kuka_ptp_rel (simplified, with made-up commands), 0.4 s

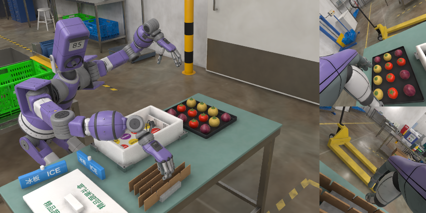R joints 126 31 -88 57 58 -60 48, 770 -253 110, 13 -4 -99, 96 -24 14, 12, tips 15 33 124, 21 60 125, 4 61 125, -12 62 122. L joints 134 76 -56 101 85 -98 23, 480 392 302, 0 0 -100, -100 0 0, 96, tips 15 12 123, 21 -106 124, 4 -106 125, -13 -107 122. Torso joints 302. Base. Camera 1219 -1127 905, -42 79 -46, 89 45 -4

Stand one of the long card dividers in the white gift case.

R: PTP_REL {A1 -1.57, A2 -0.06, A3 -0.04, A4 -0.12, A5 -1.07, A6 1.27, A7 0.82}
R: GRIP(13.3)
